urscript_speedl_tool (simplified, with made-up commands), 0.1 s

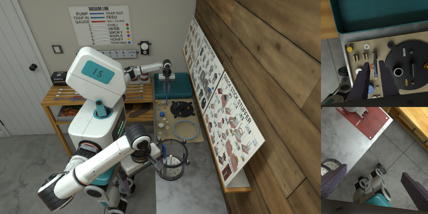R -67 702 378, 0 100 0, -81 0 -58, 128. L 45 999 1346, 0 100 0, 100 0 5, 22. Base. Camera 1997, 0 66 75, 100 1 0

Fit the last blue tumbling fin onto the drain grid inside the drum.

right: speedl(in_tool([0.000, 0.000, 0.000, 0.00, 0.00, 0.00]), a=5)
right: rq_move(0)
left: speedl(in_tool([-0.002, -0.009, 0.038, -0.02, 0.08, 0.08]), a=5)
left: rq_move(212)
set_base([0.000, 0.000, 0.00])
